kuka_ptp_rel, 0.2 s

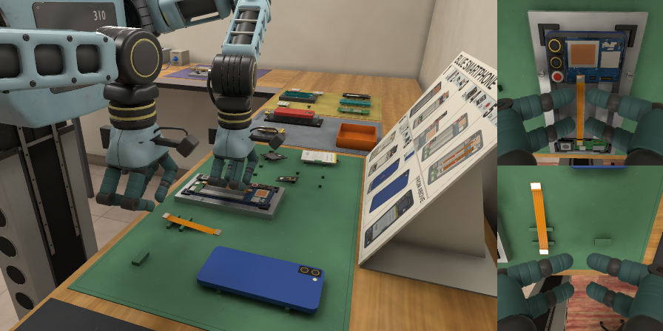R joints 96 60 -99 137 -91 85 -14, 331 -173 65, 0 0 -100, 1 -100 0, 12, tips 19 -14 109, 19 14 109, -19 14 109, -19 -14 109. L joints 107 13 -119 101 -77 64 -9, 406 10 17, 0 2 -100, 1 -100 -2, 10, tips 19 13 108, 19 -13 108, -19 -13 108, -19 13 108. Torso joints 656. Base. Camera 619 -554 349, -28 86 -42, 95 32 2

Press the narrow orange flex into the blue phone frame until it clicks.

R: GRIP(12.4)
L: GRIP(12.0)
L: SET_thumb({thumb_x 0.0, thumb_y -0.2, thumb_z 1.0})
L: SET_index({index_x 0.0, index_y -1.5, index_z 1.1})
L: SET_middle({middle_x 0.0, middle_y -1.1, middle_z 1.2})
L: SET_ring({ring_x 0.0, ring_y -0.2, ring_z 1.1})
